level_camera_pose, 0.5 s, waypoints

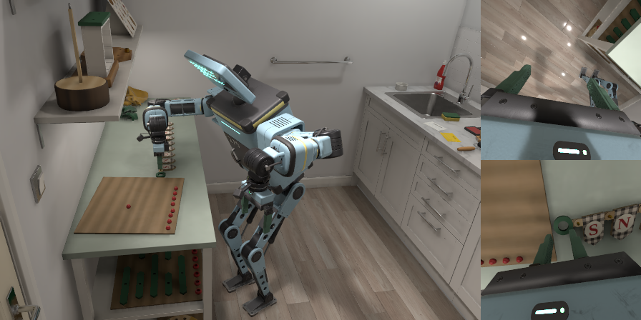R -346 913 1660, 0 100 1, -17 -1 99, 32. L 75 764 1046, 0 100 0, -54 0 84, 110. Base. Camera 977, 2 47 88, 100 -4 0
R413728665500600501483499599032 L519691512500600500446500584110 B500500500

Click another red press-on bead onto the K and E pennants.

R436731634499600500483500599032
